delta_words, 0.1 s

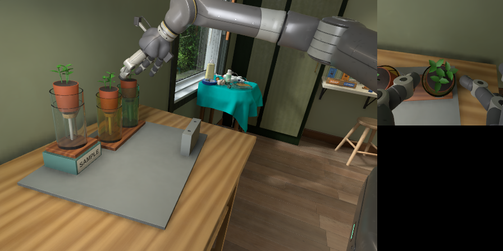R -174 192 812, -61 76 22, 34 0 94, 68, tips 0 -47 176, 30 104 171, 0 45 178, -30 104 172. Camera 413, 4 42 91, 99 -10 0

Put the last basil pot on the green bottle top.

R right 34 up 23 near 11 tipaway 0 open 13t500494500i500517489m500506500r500516489
